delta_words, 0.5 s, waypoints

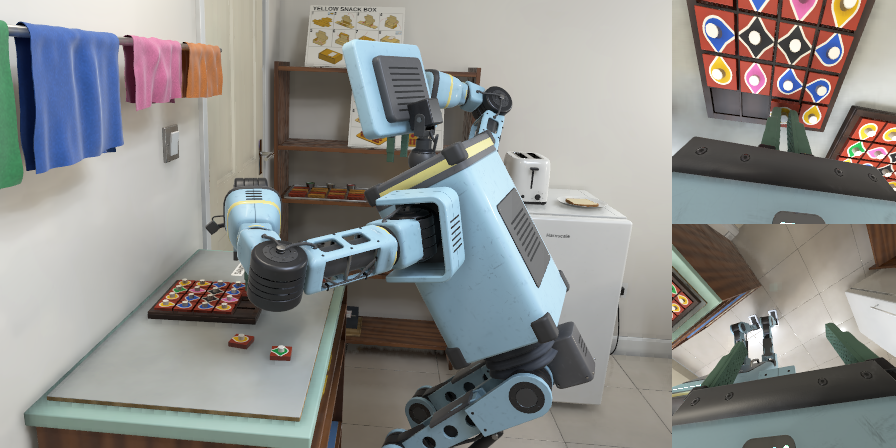R 194 259 1730, 0 100 0, 43 0 90, 110. L -175 480 1201, 0 100 0, 14 0 99, 11. Base. Camera 1392, 1 27 96, 100 -3 0

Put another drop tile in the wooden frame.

R right 0 L down 11 tipaway 0 close 10 B500500500
